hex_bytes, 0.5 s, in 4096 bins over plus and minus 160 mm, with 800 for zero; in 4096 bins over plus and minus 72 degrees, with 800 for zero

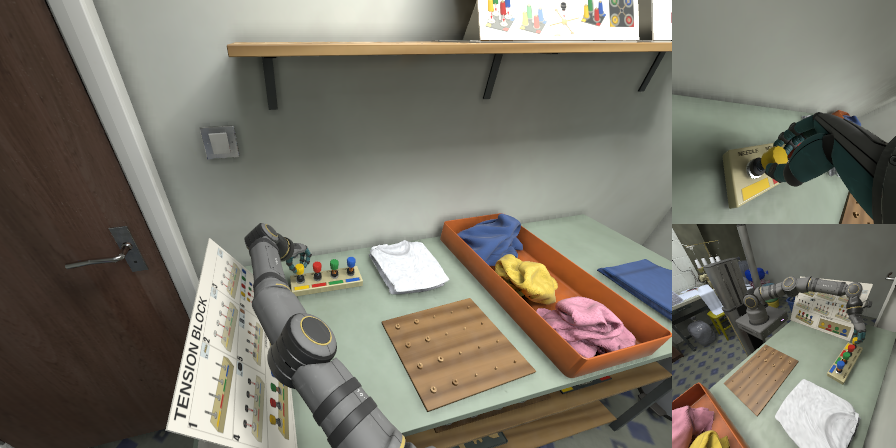R -113 589 642, 4 100 6, 64 -7 76, 21, tips 13 23 104, 21 55 106, 5 56 105. Base. Camera 1482, 0 56 83, 100 0 0

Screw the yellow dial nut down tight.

8058077F97FC8126E9B4E7F274E82C81788081D801852817800800800
